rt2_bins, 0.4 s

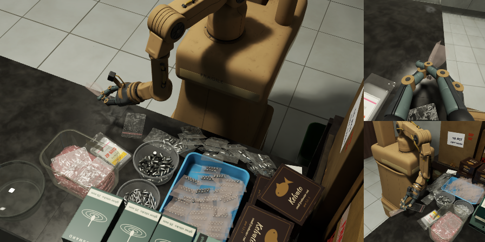R 304 -282 83, 4 -84 -54, -98 -13 12, 0, tips 0 12 116, 10 -9 119, -10 22 122. Camera 1074 286 1140, -58 -23 -78, -40 91 3

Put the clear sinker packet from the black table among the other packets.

0 129 130 132 127 129 130 255 128 129 127 128 127 127 128 126 127
